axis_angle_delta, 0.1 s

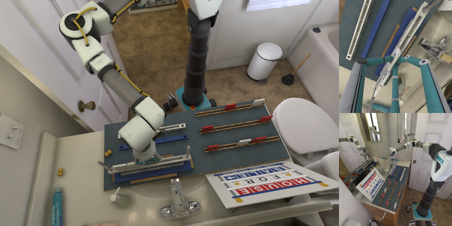R 516 -531 189, -1 1 -100, 96 -28 -2, 3, tips 0 -13 199, 4 3 198, -6 3 197. Base. Camera 737 -507 945, -45 16 -88, 42 90 -5

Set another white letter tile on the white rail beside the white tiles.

position: 0.5 -1.6 -0.1; rotation: -0.90 -0.43 0.03 0.5; gripper: 0.9; thumb: 0.0 2.0 -0.8; index: -0.8 -1.5 -0.6; middle: 0.7 -1.4 -0.5
base: 0.0 0.0 0.0
